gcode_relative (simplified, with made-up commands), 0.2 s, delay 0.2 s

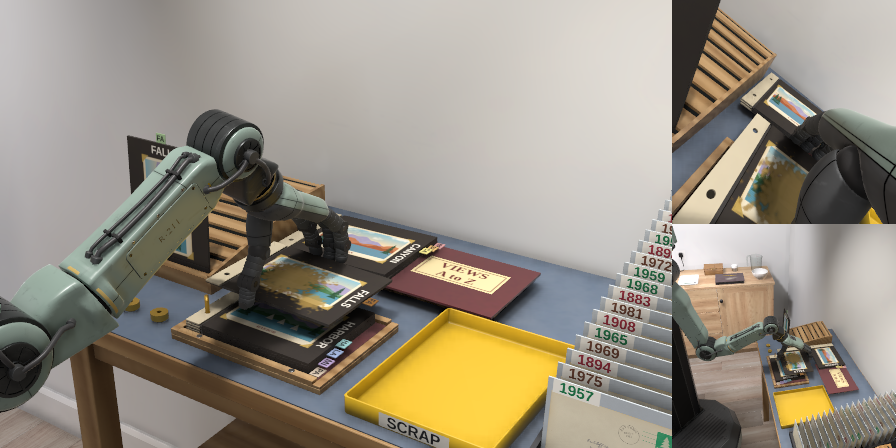R 513 357 61, 1 0 -100, 70 72 1, 115, tips 20 -26 140, 28 138 142, 5 139 143, -16 138 138. Base. Camera 394 -822 666, 14 90 -41, 99 -17 -2

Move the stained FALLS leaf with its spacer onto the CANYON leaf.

G91 G1 X32.2 Y32.8 Z0.2 A-0.5 B-0.5 C-0.5 S115.2
